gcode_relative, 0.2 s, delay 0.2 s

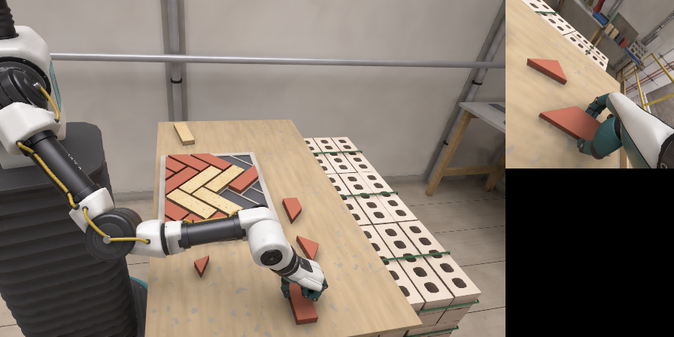R 539 -546 922, 0 0 -100, 98 -22 0, 45, tips 15 17 124, 24 77 125, 6 77 125, -10 41 65, -21 39 59. Base. Camera 187 -932 1616, 37 74 -57, 92 -39 8

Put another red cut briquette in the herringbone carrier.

G91 G1 X0.1 Y0.2 Z12.9 A0.0 B0.0 C0.0 S28.5
M100 (thumb) 0.0 1.5 -1.1
M100 (index) -0.2 -1.6 0.0
M100 (middle) 0.1 -1.7 0.0
M100 (ring) 0.0 0.0 -1.7
M100 (little) 0.0 1.0 -1.7
